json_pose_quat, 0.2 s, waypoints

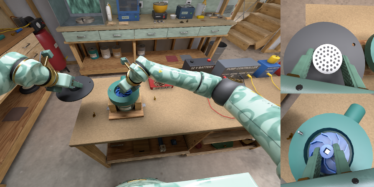R 527 36 1008, 38 40 -83, 72 -70 -1, 25. L 519 259 1065, 55 -13 -82, -25 -97 -1, 53. Base. Head -6 49. Camera 128 -8 1419, 65 -7 -75, -10 -99 0
{"right": {"position": [0.527, 0.036, 1.008], "rotation": [0.117, -0.881, -0.373, -0.266], "gripper": 0.025}, "left": {"position": [0.519, 0.259, 1.065], "rotation": [0.031, 0.947, -0.121, 0.296], "gripper": 0.053}, "base": [0.000, 0.000, 0.000], "head": [-0.104, 0.852]}

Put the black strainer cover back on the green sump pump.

{"right": {"position": [0.528, 0.035, 1.010], "gripper": 0.044}, "left": {"position": [0.519, 0.258, 1.066], "rotation": [0.031, 0.947, -0.121, 0.297], "gripper": 0.043}}
